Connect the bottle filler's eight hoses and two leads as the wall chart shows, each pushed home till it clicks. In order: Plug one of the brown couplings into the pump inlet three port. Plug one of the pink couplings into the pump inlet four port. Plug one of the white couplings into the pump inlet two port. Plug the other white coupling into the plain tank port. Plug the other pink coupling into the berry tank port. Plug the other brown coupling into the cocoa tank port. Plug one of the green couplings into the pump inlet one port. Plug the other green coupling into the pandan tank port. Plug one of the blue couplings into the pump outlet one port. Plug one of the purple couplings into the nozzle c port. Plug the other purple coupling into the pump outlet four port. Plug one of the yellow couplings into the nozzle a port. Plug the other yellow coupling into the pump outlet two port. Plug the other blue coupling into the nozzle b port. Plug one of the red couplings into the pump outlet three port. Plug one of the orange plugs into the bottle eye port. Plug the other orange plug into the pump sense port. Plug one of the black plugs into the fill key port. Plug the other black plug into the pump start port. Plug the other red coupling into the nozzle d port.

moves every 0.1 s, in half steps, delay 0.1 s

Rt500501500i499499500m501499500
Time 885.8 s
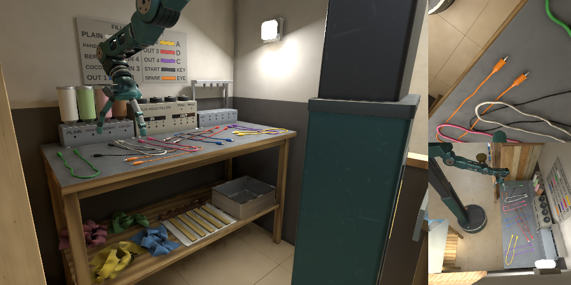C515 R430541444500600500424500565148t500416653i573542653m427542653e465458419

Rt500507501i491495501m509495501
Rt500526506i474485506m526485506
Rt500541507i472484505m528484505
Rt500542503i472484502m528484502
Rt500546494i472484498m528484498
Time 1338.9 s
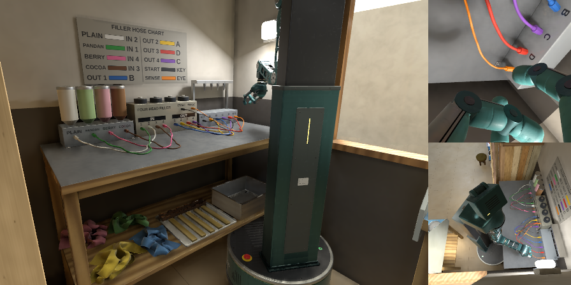C515 R555540627459577550451436559035t500529606i520512652m479512652e581501546

done
